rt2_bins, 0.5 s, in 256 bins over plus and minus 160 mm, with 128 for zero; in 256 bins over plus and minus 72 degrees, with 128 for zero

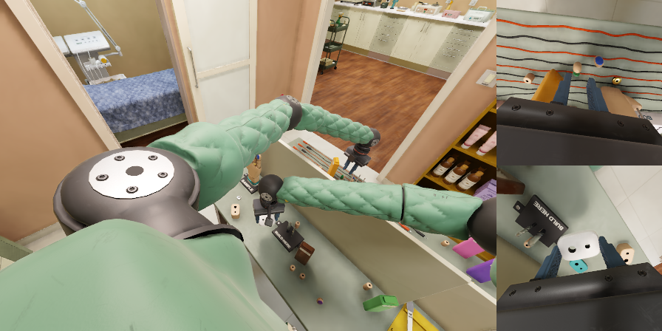R 408 340 948, -1 0 -100, -87 49 1, 65. L 959 314 897, -14 2 -99, -14 -99 0, 28. Base. Head 53 46. Camera 117 71 1676, 41 55 -73, 80 -60 -1

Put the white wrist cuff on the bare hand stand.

0 148 109 150 128 128 197 127 128 128 128 128 128 128 189 128 128 128 128 128
